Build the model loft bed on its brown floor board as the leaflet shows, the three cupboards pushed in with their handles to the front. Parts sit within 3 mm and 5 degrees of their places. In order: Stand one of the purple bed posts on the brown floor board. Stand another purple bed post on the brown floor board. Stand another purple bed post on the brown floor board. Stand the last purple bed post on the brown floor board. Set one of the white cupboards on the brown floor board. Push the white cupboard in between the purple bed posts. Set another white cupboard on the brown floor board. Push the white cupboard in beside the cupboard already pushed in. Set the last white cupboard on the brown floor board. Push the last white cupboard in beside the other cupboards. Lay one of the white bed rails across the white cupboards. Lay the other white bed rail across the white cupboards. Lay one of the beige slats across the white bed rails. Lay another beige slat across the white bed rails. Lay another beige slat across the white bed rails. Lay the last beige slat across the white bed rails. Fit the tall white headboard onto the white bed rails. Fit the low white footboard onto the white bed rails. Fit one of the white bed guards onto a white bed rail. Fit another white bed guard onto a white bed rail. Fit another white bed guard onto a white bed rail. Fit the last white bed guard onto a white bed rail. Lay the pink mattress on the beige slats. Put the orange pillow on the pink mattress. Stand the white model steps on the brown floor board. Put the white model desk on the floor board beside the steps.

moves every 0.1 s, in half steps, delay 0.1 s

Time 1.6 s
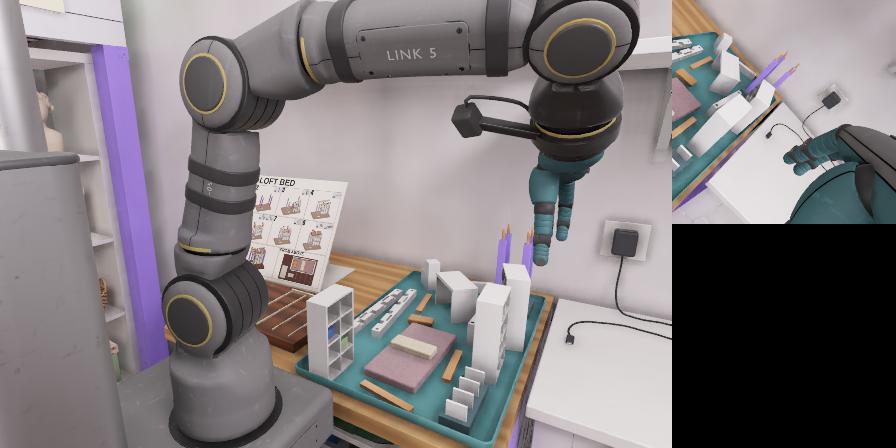C515 R554530354500600500555500584081t513490603i518589604m503590605e473490366

hold
hold
hold
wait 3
Ri501500500m501500500
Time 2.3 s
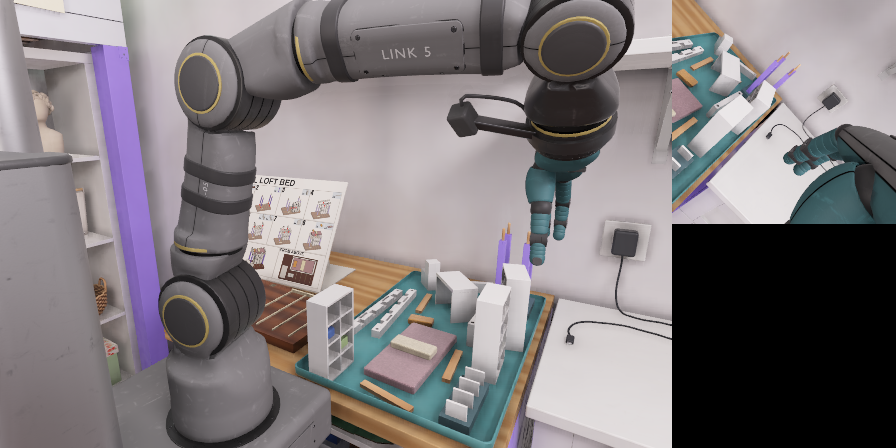C515 R553530354500600500555500584081t513490603i519589604m504590605e473490366

Ri502500500
Rm502500500
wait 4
R506508523497500496500t500504501i500493501m500496500
R510516547495500493500t500509501i500487501m500490500
R517526578492500487500t500511501i500486501m500488500
